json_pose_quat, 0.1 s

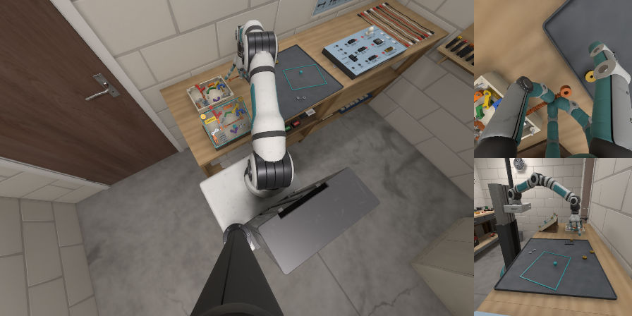R 715 -307 70, 7 -2 -100, -100 0 -7, 4, tips 0 -9 132, 89 -29 145, 6 8 133, -7 8 132, -95 -31 143. Base. Camera -8 158 825, 31 -19 -93, -51 -86 0
{"arm": {"position": [0.715, -0.307, 0.070], "rotation": [0.018, -0.706, 0.707, -0.031], "gripper": 0.004, "thumb": [0.000, -0.009, 0.132], "index": [0.089, -0.029, 0.145], "middle": [0.006, 0.008, 0.133], "ring": [-0.007, 0.008, 0.132], "little": [-0.095, -0.031, 0.143]}, "base": [0.000, 0.000, 0.000]}

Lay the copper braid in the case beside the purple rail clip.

{"arm": {"rotation": [0.019, -0.706, 0.707, -0.030], "gripper": 0.000, "thumb": [0.000, -0.003, 0.127], "middle": [0.001, 0.002, 0.128], "ring": [-0.001, 0.001, 0.124], "little": [-0.100, -0.032, 0.140]}, "base": [0.000, 0.049, 0.000]}
